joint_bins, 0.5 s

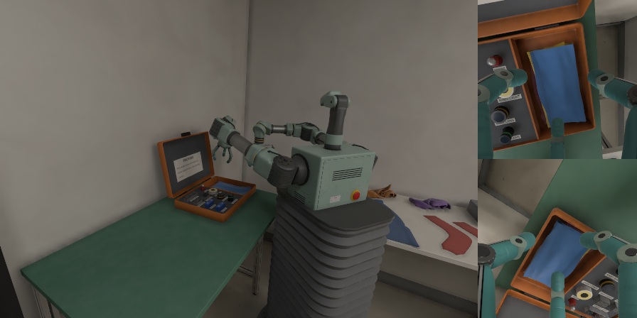R joints 103 2 -96 68 -114 105 80, 568 47 194, 8 1 -100, -67 74 -5, 60, tips 0 -37 147, 33 19 147, -33 19 147. L joints 112 26 -114 64 -104 91 -22, 675 240 226, 25 6 -97, 85 -49 19, 79, tips 0 48 147, 41 -23 146, -41 -24 147. Torso joints 374. Base. Camera -607 678 622, 88 -38 -28, -39 -92 4

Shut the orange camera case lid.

132 166 130 167 130 131 140 107 128 128 128 128 128 128 128 128 128 154 134 121 150 117 153 194 143 128 128 128 128 128 128 128 128 128 128 128 128 128
